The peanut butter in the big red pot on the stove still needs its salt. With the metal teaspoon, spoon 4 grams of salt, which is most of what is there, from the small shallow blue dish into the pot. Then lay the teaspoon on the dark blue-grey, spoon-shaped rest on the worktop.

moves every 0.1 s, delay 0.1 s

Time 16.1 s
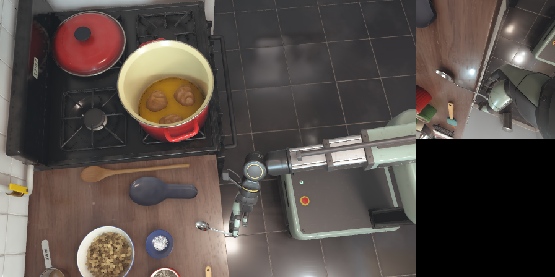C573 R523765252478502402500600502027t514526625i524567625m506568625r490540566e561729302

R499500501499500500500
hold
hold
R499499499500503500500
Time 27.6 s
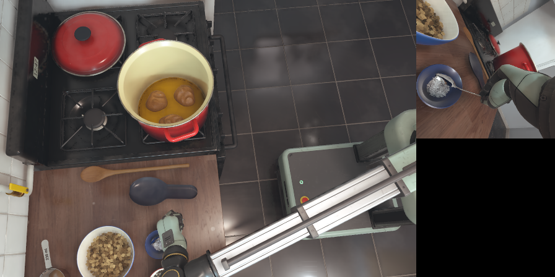C573 R480750258523590536445482582000t514540624i523550625m506553625r489543556e509705230

R500505499506485511500
R499504500504484509500
R498504502502484507500
R496502504501483505500
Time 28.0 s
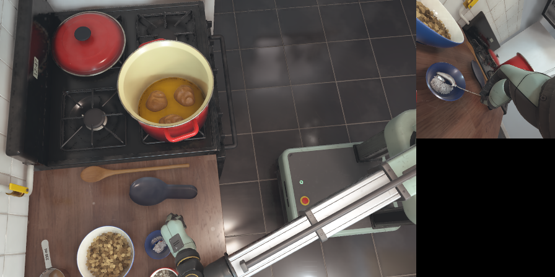C573 R480751258506590543435471570000t514540624i523550625m506553625r489543556e519709231

R494501507500481502500
R492500509499479500500
R490500511497477497500t502517493i498490496m499491495
R489500512496476495500
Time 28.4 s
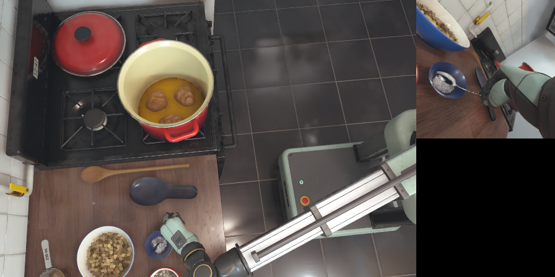C573 R477752260496590543421471554000t514540624i523550625m506553625r489543556e525709237

R489499511496476493500
R489499510496478492500
R490498507496481491500
R493499505496486489500
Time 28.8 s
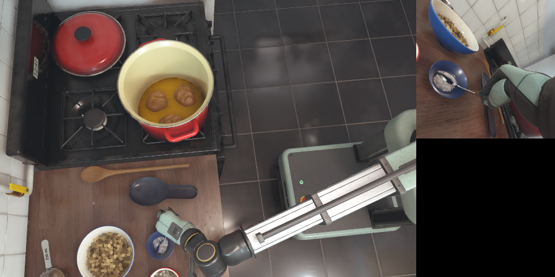C573 R473752263494592538408480534000t514540624i523551625m505553625r489543556e526706248

R497498503496493488500
R501498502496499486500
R503498502496504484500
R504497501496506483500
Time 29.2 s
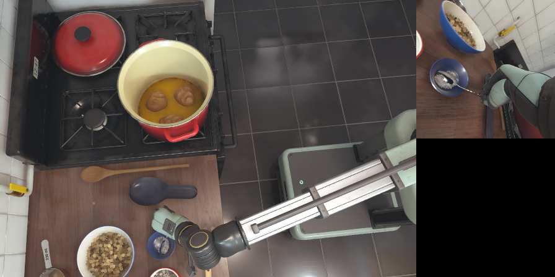C573 R473751263506594534405496530000t514540624i523551626m505553625r489543556e521702251

R505497501496508482500
R505497501495509481500
R504497501495509480500
R503497501494510481500
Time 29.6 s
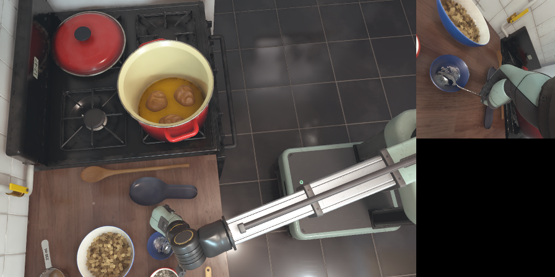C573 R476751263528592528409516538000t514540624i523551626m505553625r489543556e511697251

R505500501492513483500
R507503500489516486500
R509507499486519489500
R511508499484521491500
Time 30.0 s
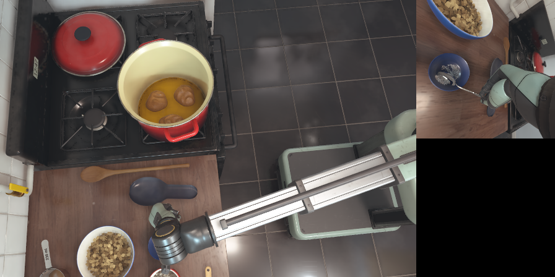C573 R479751262547588512420536549000t514540624i523551626m505552625r489543556e502695254

R512510498483523492500
R511510496482523492500
R508507497484519489500
R504504498486515486500
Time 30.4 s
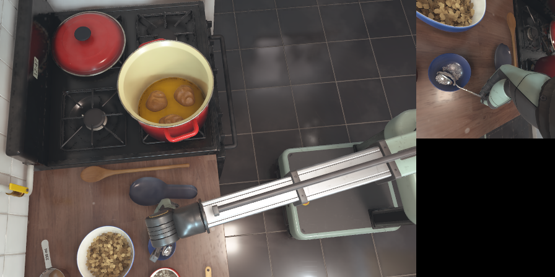C573 R483754260554582484438553558000t514540624i523551625m505553625r489543556e498696262

R502502500488511482500
R500501501488509481500
R501500501489508481500
R501500501489509482500
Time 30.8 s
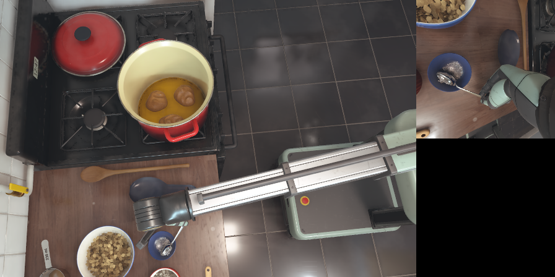C573 R484755259567567467457571556000t514540624i523551626m505553625r489543556e488699269

R503500499490510484500
R504501498491512486500
R506502496492514488500
R507502494492516490500
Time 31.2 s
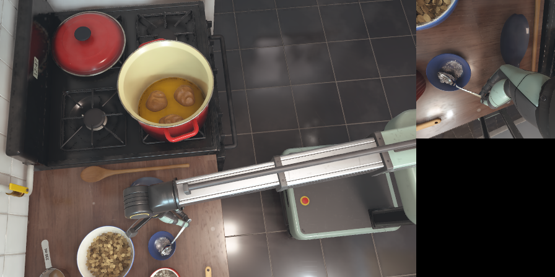C573 R485754258571551452477582553000t514540624i523551626m505552625r489543556e482703275

R507502493492517493500
R507500493490517494500
R507498495486517497500
R507496497482518498500
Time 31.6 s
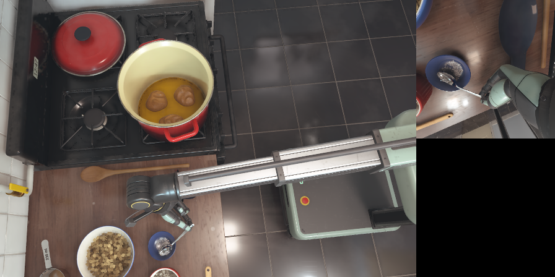C573 R487755255564540434493588547000t514540624i523551626m505552625r489543556e484707281

R506495498480517500500
R505494499480517501500
R506493495483518503500
R507491493486521504500
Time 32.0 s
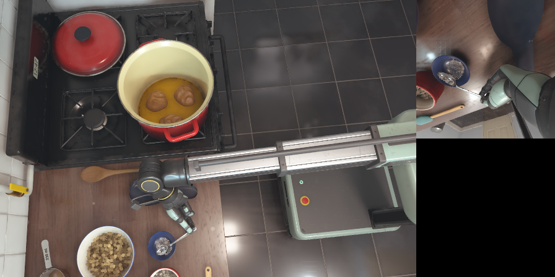C573 R489753253549524416500596527000t514540624i523551626m505552625r489543556e492710292

R508488487490525505500
R508487484492528505500
R507490487495522503500
hold
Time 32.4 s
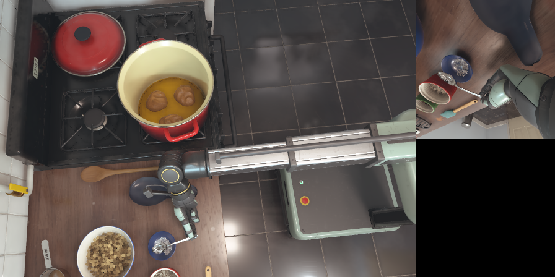C573 R490749248524517404501598518000t514540624i523551626m505552625r489543556e506710295

hold
hold
R500499500500501500500
hold
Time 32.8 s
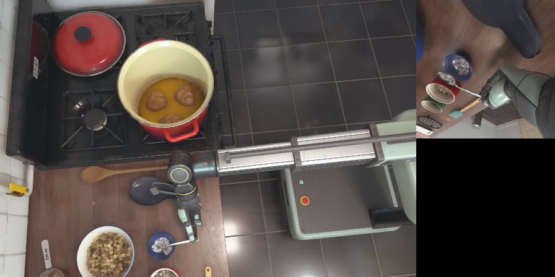C573 R490748247519516403502599517000t514540624i523551626m505552625r489543556e509710295

hold
hold
R503487493497511503500
R507474486493523505500
R509461484492530506500
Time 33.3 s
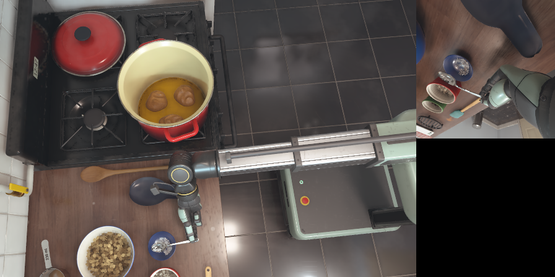C573 R490747246513515402501599515000t514540624i523551626m505552625r489543556e514708294

R508454488493531506500
R505446497496529505500
R503441507498526504500
R502434519500523503500
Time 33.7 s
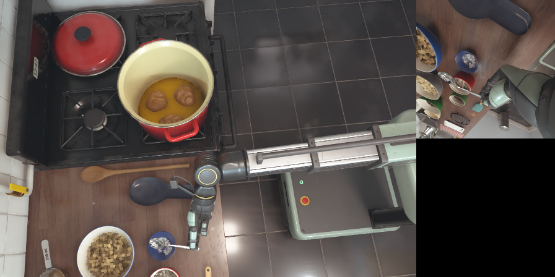C573 R491732243480508402499600509000t514540624i523551626m505552625r489543556e532696292

R500432529500520503500
R499436539500518502500
R499442545500517502500
R499451553499516501500
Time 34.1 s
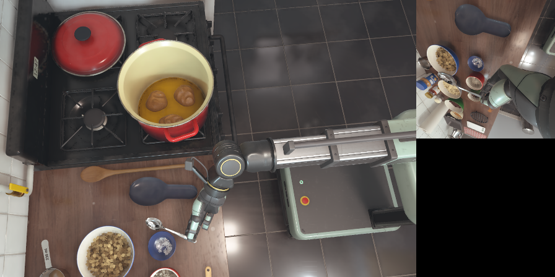C573 R491711252458508409499600509000t514540624i523551626m505552625r489543556e541679298

R499459559499515500500
R499466567499513499500
R499471572498512498500
R500476576498511497500
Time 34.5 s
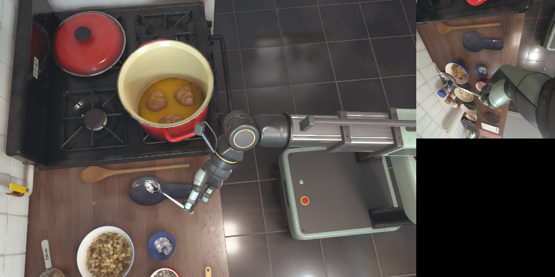C573 R489697272444508417500600509000t514540624i523551626m505552625r489543556e546669312

R500480577497510497500
R500484577494508494500
R500487575491507492500
R500485570486506488500i498489495m500493496
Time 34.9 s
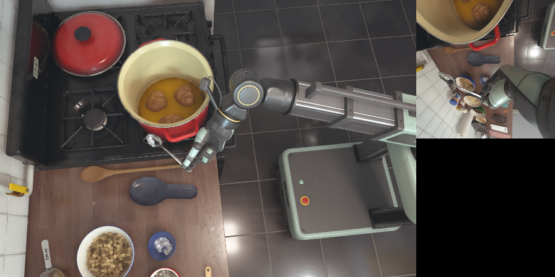C573 R489691297436507423506600504000t514540624i523551626m505552625r489543556e546664331

R499484563482505485500
R497483553475505481500
R494484543468505477500
R490487536462506473500
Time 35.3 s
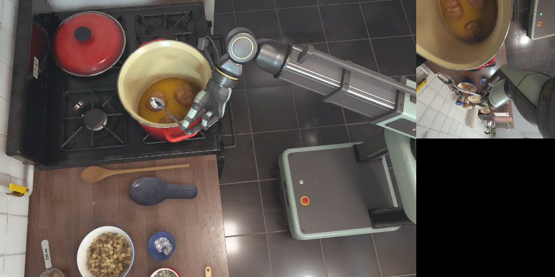C573 R488686317432503427523596482000t514540624i524550625m505553625r489543556e541662352

R487489532459507472500
R485492528460507473500
R484493525464507475500
R484494521468508477500
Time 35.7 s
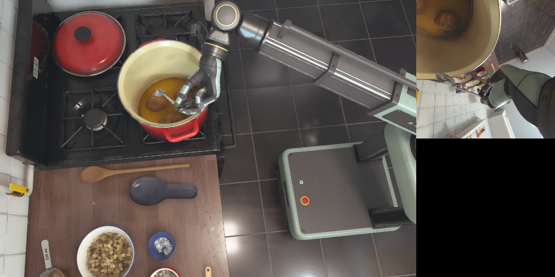C573 R484682327426495433547568443000t514540624i524550625m506553625r489543556e532668367

R485496518472508480500
R489498512481506486500
R494499506489504493500
hold
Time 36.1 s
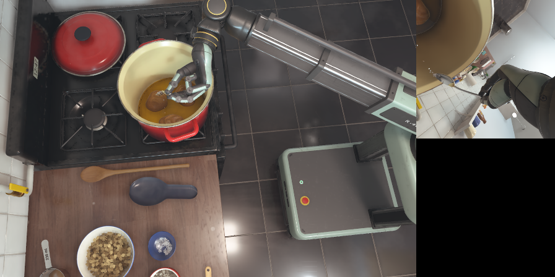C573 R479681333420494441553537424000t514540624i524550625m506553625r489543556e529673373

hold
hold
hold
hold
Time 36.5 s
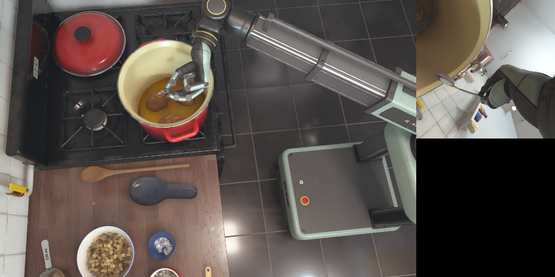C573 R479681333419493442552535422000t514540624i524550625m506553625r489543556e529674373

hold
hold
hold
hold
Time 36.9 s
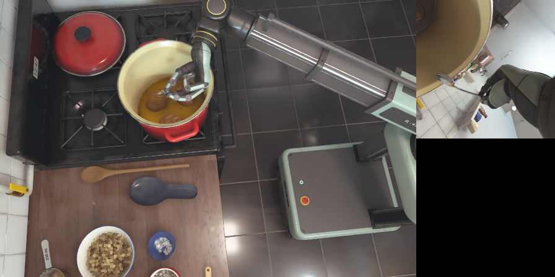C573 R479681333419493442552535422000t514540624i524550625m506553625r489543556e529674373

hold
hold
hold
hold
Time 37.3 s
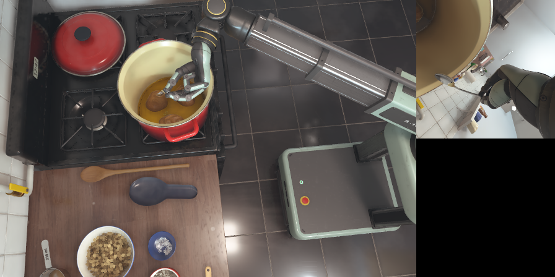C573 R479681333419493442552535422000t514540624i524550625m506553625r489543556e529674373

hold
hold
hold
hold
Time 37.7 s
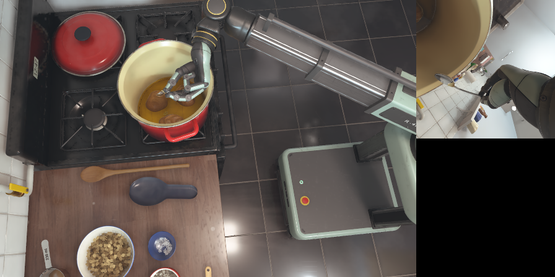C573 R479681333419493442552535422000t514540624i524550625m506553625r489543556e529674373

R500499498502499501500
R503493487508498504500t503518493i496489495m500491496
R506488474515496508500
R509488459522492511500
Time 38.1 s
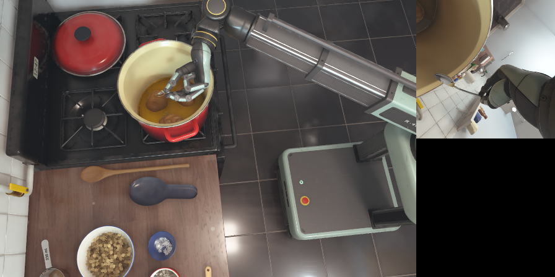C573 R479680331420493441552540425000t514540624i523550625m506553625r489543556e529670370

R511494449528488513500
R512505438534482515500
R513514429539477515500
R513519423543472514500
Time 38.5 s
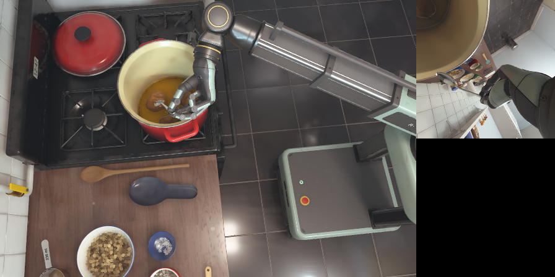C573 R483679314429502429553568449000t514540624i523550625m506553625r489543556e529660351

R512521421544467512500
R511525426543463507500
R509531433542458502500
R507542441543454499500
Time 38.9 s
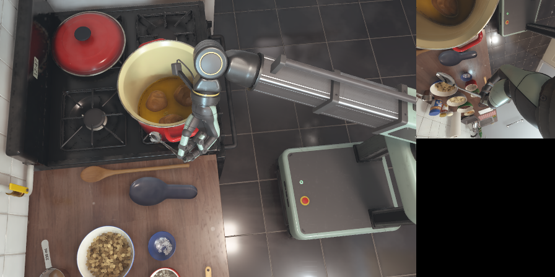C573 R489688289457532416550587507000t514540624i523550625m506552625r489543556e522652321

R504553447544451498500
R500561453545450498500
R495563458546450497500
R487562462547451495500
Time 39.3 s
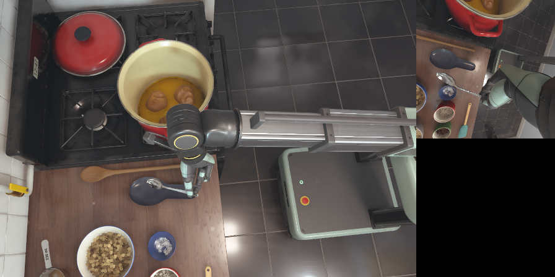C573 R492707273500571430528567568000t514540624i523550625m506552625r489543556e511658287

R481559465548452493500
R476555469548455492500
R475551473546458492500
R478543479541464493500
